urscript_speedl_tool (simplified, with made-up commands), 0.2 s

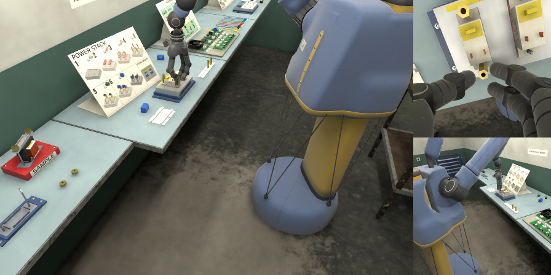R -118 651 1271, 1 100 0, 64 -1 77, 17, tips 0 -20 176, 15 19 178, -15 19 178. Base. Camera 1579, 2 63 77, 100 -3 0

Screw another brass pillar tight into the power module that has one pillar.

speedl(in_tool([-0.003, 0.013, 0.001, -0.03, -0.01, -1.90]), a=5)
rq_move(227)
set_thumb([0.000, 0.000, 0.000])
set_index([0.000, 0.000, 0.000])
set_middle([0.000, 0.000, 0.000])
set_base([0.000, 0.000, 0.00])
